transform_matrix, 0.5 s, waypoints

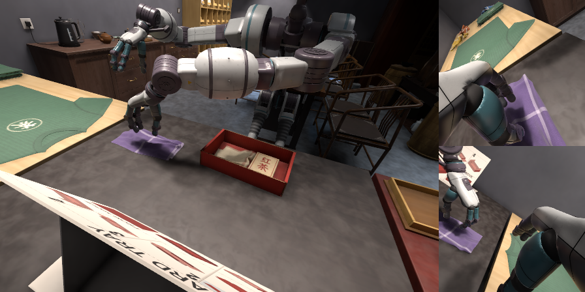R 594 -573 1033, 25 0 -97, 97 2 25, 119, tips 22 -14 152, 30 129 154, 6 130 155. L 767 -377 885, 0 0 -100, -1 100 0, 49, tips 22 -24 154, 29 -93 155, 6 -93 155. Base. Camera 1273 85 1271, -78 -27 -56, -38 92 10
right matrix: -0.022 0.967 0.252 0.594 1.000 0.022 0.000 -0.573 -0.005 0.252 -0.968 1.033; gripper: 0.119; thumb: 0.022 -0.014 0.152; index: 0.030 0.129 0.154; middle: 0.006 0.130 0.155
left matrix: -1.000 -0.009 0.002 0.767 -0.009 1.000 -0.005 -0.377 -0.002 -0.005 -1.000 0.885; gripper: 0.049; thumb: 0.022 -0.024 0.154; index: 0.029 -0.093 0.155; middle: 0.006 -0.093 0.155
base: 0.000 0.000 0.000

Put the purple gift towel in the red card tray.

right matrix: -0.024 0.967 0.254 0.594 1.000 0.025 0.000 -0.573 -0.006 0.254 -0.967 1.033; index: 0.030 0.130 0.154
left matrix: -1.000 -0.009 0.003 0.767 -0.009 1.000 -0.004 -0.377 -0.003 -0.004 -1.000 0.841; index: 0.029 -0.092 0.155; middle: 0.006 -0.092 0.155
